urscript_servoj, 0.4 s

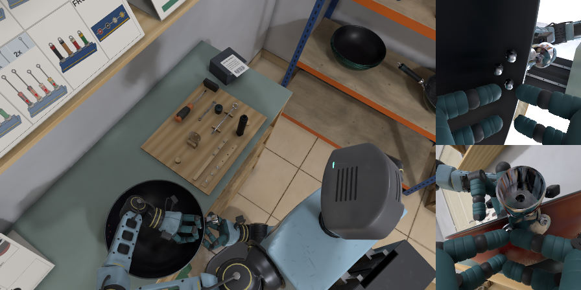R joints -29 -6 -42 88 139 -39 -54, 262 193 62, 53 79 32, 84 -44 -32, 0, tips 19 -7 109, 19 9 109, -19 1 108, -19 -8 119. L joints 69 68 -101 104 -40 88 -107, 251 199 84, -72 -59 -37, -15 -39 91, 12, tips 19 14 109, 19 -14 109, -19 -14 109, -19 14 109. Torso joints 726. Base. Camera 105 348 1090, 32 -34 -88, -60 -80 9
servoj([-0.5077, -0.1076, -0.7342, 1.5293, 2.4261, -0.6885, -0.9496]) # right
rq_move(255) # right
set_thumb([0.019, -0.007, 0.109]) # right
set_index([0.019, 0.009, 0.109]) # right
set_middle([-0.019, 0.001, 0.108]) # right
set_ring([-0.019, -0.008, 0.119]) # right
servoj([1.2053, 1.1876, -1.7682, 1.8092, -0.7030, 1.5441, -1.8720]) # left
rq_move(227) # left
set_thumb([0.019, 0.014, 0.109]) # left
set_index([0.019, -0.014, 0.109]) # left
set_middle([-0.019, -0.014, 0.109]) # left
set_ring([-0.019, 0.014, 0.109]) # left
set_torso([0.726])
set_base([0.000, 0.000, 0.0000])

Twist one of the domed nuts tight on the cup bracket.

servoj([-0.5071, -0.1086, -0.7353, 1.5308, 2.4257, -0.6867, -0.9489]) # right
set_thumb([0.019, -0.004, 0.107]) # right
set_index([0.019, 0.006, 0.107]) # right
set_middle([-0.019, 0.000, 0.107]) # right
set_ring([-0.019, -0.007, 0.119]) # right
servoj([1.2331, 1.2247, -1.9007, 1.7732, -0.4350, 1.4817, -0.9671]) # left
rq_move(226) # left
set_index([0.019, -0.015, 0.109]) # left
set_middle([-0.019, -0.013, 0.109]) # left
set_ring([-0.019, 0.013, 0.108]) # left
set_base([0.000, 0.000, -0.0001])
